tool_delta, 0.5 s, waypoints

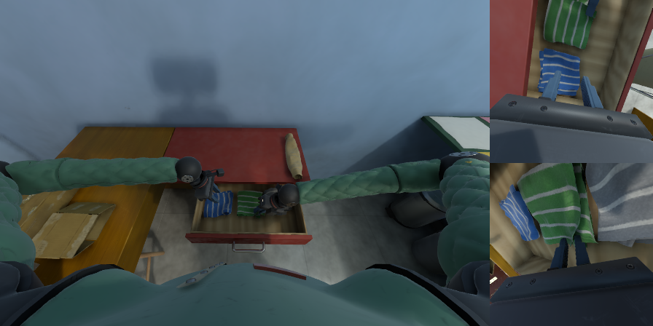R 63 763 302, -56 83 1, 83 56 -5, 15. L -123 650 325, 33 94 0, -1 0 -100, 39. Base. Head 0 52. Camera 1435, 0 79 62, 100 0 0

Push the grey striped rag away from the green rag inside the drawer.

R500513462485501502508 L500500500500500500501 B500500500 E501500
